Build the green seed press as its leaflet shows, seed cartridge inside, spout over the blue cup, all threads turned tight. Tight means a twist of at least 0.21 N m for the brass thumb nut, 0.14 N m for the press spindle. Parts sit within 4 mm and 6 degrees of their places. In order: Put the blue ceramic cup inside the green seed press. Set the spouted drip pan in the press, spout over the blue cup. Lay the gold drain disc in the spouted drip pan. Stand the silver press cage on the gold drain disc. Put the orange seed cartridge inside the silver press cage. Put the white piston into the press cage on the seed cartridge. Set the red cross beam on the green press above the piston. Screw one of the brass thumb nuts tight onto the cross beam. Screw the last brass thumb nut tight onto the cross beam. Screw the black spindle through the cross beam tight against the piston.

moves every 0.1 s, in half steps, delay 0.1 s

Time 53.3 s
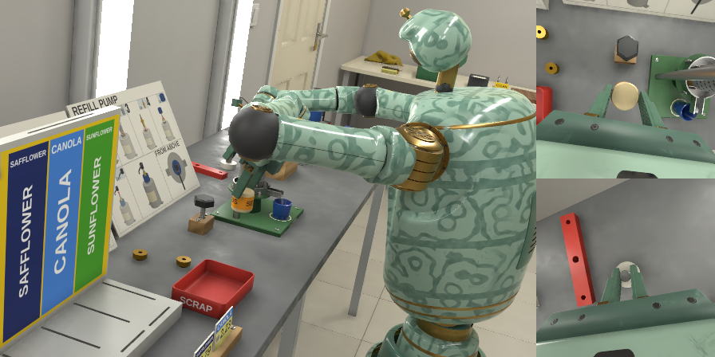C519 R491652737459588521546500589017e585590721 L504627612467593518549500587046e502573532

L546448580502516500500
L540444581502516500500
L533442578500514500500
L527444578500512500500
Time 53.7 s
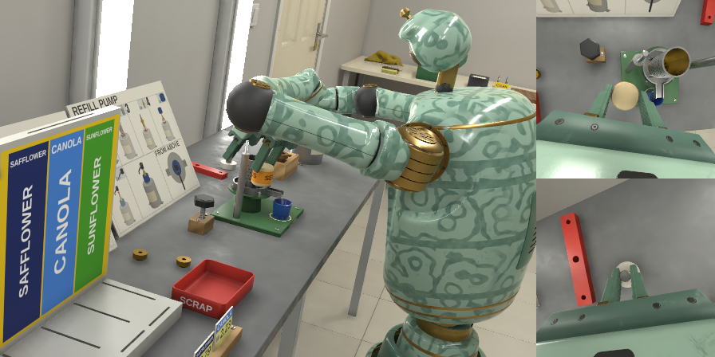C519 R491652737459588521546500589017e585590721 L513616629470593521558501581046e501565551

L519456570502510500500
L511470561502508500500
L507486546
L506494534
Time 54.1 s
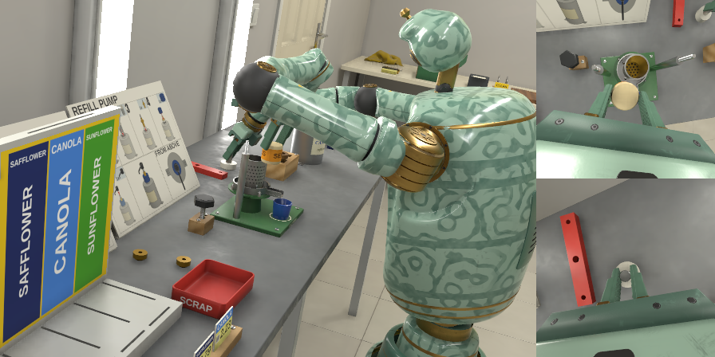C519 R491652737459588521546500589017e585590721 L516609642471593523563500578046e502561563

L505498519502502501500
L502500510
hold
hold
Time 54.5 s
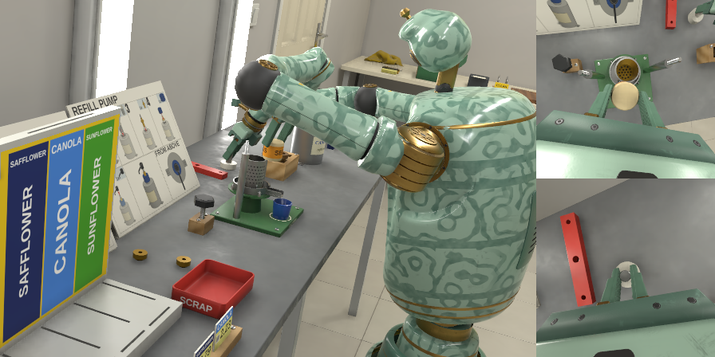C519 R491652737459588521546500589017e585590721 L517609645471593524563500577046e503561566

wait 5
R500496498
hold
hold
hold
L484498512
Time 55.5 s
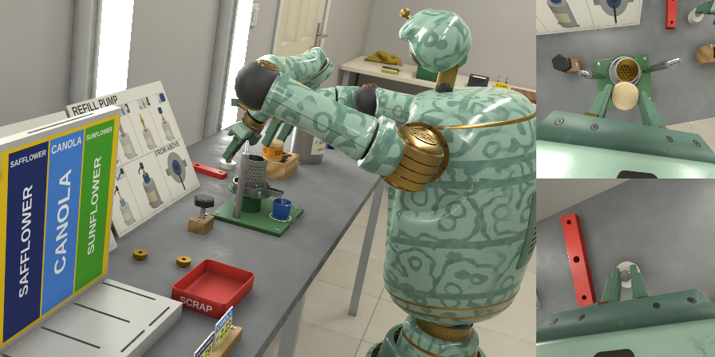C519 R491652737459588521546500589017e584590721 L517609645471593524563500577046e503561566

L469500524
L462502530
L464504529502500501500
L474508521
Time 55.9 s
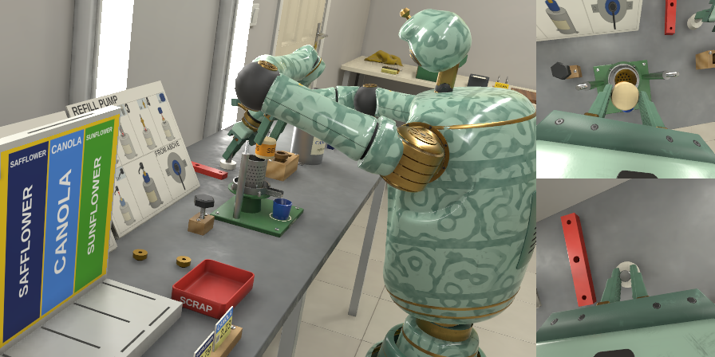C519 R491652737459588521546500589017e584590721 L510609651472593524563500577046e503562569

L484512512
L495508505500500502500
R502498500 L500502500
hold
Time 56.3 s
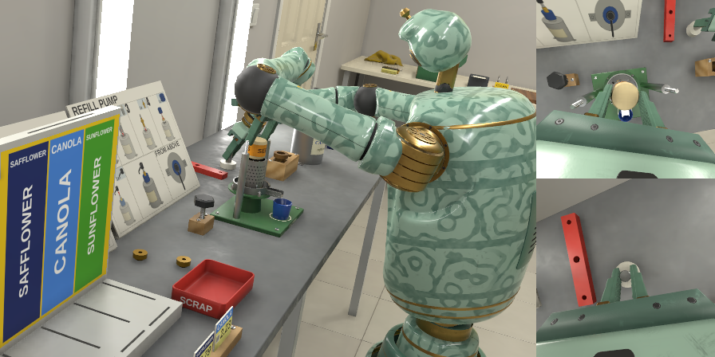C519 R491652737459588521546500589017e584590721 L507612653471592524563500577046e503564570

hold
hold
L502502500
L502508500
L502510500
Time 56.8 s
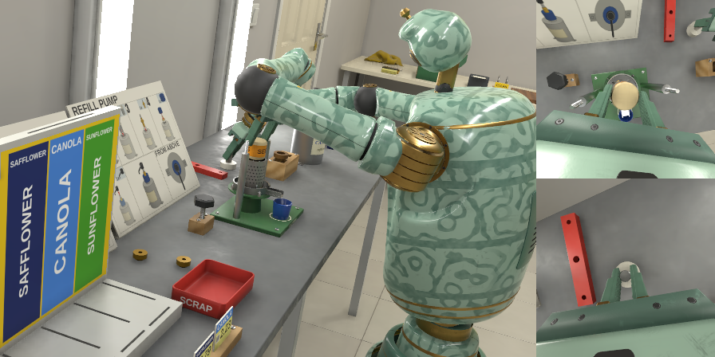C519 R491652737459588521546500589017e584590721 L507612653470592524563500578046e503564570

L502510500
L502510500
L501510498
L501510498
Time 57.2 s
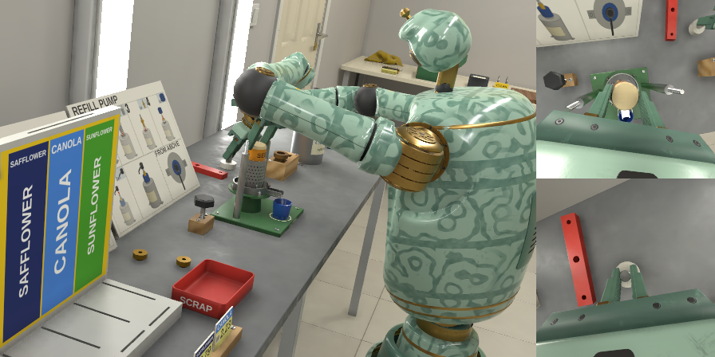C519 R491652737459588521546500589017e584590721 L507615653470592524563500578046e502566570

L502510500
L502510500
L502508500
L500508500
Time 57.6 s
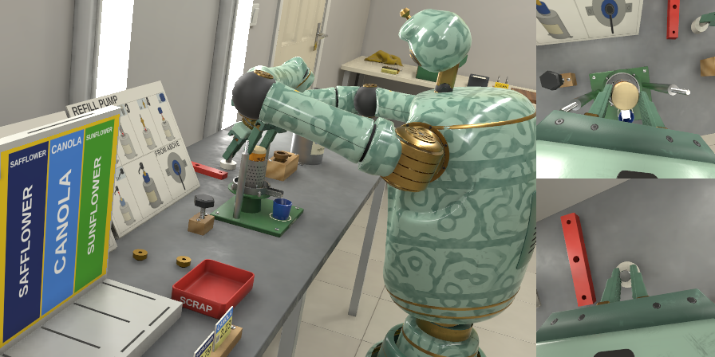C519 R491652737459588521546500589017e584590721 L507617653470592524563500577046e502567570

L500510500
L501510498
L501508498
L502504500
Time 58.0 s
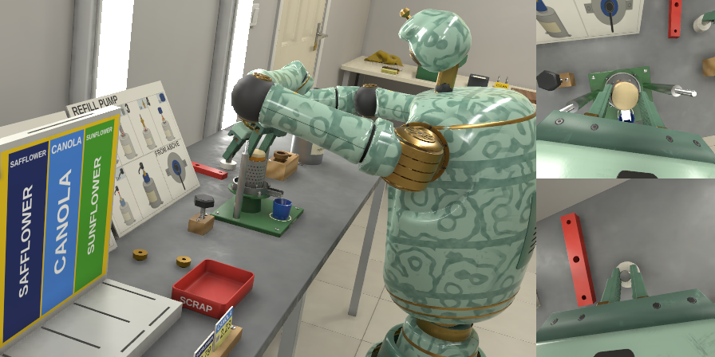C519 R491652737459588521546500589017e584590721 L507620653470592524563500578046e502568570

hold
hold
hold
L501498498500500500512
hold
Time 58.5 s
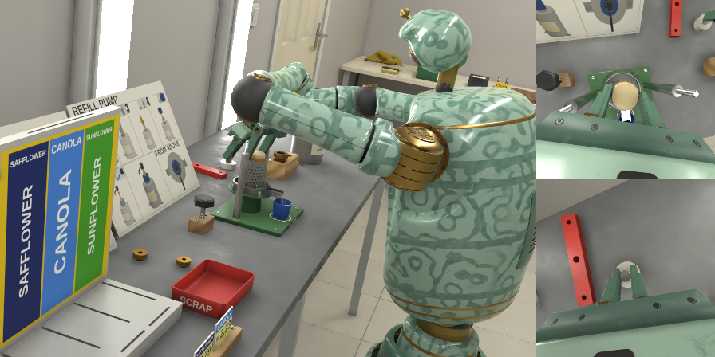C519 R491652737459588521546500589017e584590721 L507620653470592524563500578048e502569570

hold
hold
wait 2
R502480500 L505486497
R501462498 L507474494
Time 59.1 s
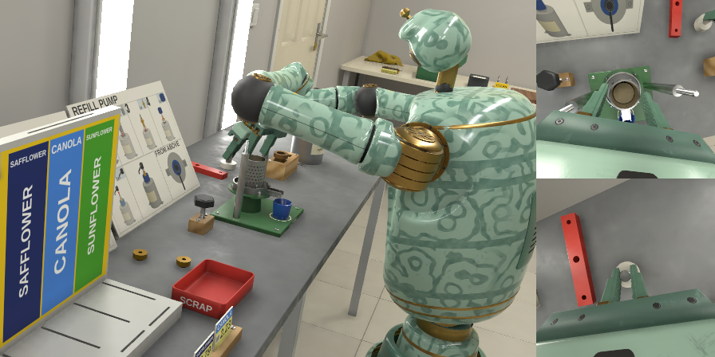C519 R491652737459589521546500589017e585590722 L507620653470592524563500578058e502568570

R508458492500498500500 L497472497500498500500
R519464483500496500500 L482476500
R533466467500494500500 L462476495500496500500
R546464450500492500500 L446476482500492502500
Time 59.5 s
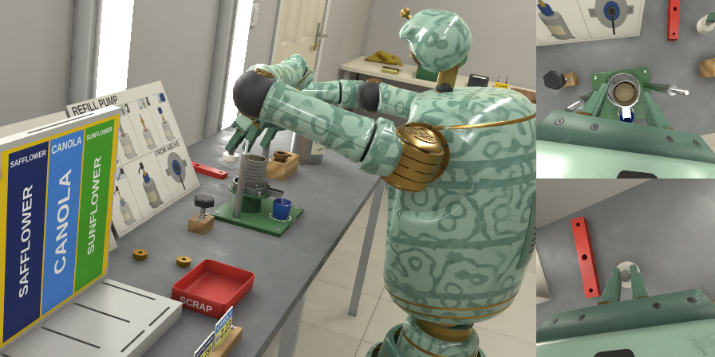C519 R493644735458588521544500590017e589585725 L505614653470593524562500578058e502565568

R554462434500488500500 L436480456502488501500
R560460424500484498500 L434488431502484501500
R561462420500482498500 L441496415501482504500
R559464418500482498500 L451502407501482504500
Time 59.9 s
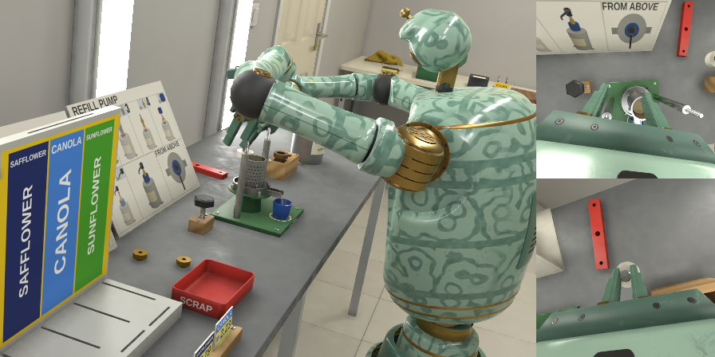C519 R504636720456588517536500593017e599579731 L491611642467592522554499584058e501565555

R556464415500480498500 L460508401500482502500
R553462413500478500500 L465512397500482502500
R550462410500478500500 L469514396499482502500
R548462408500478498500 L473516395499484502500
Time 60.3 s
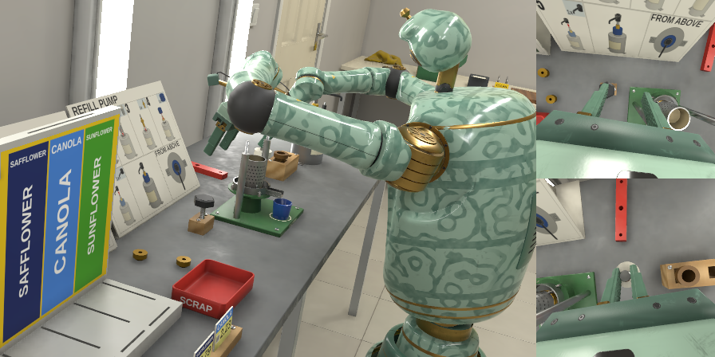C519 R516628702454588510521500598017e604575733 L482613620463591518543499590058e502568535

R543462405500478498500e492472494 L477520394500488502500
R539460404500478498500e485468489 L479522396500490500500
R534460403500480498500e475466483 L482524399
R526460403498482500500 L485524405
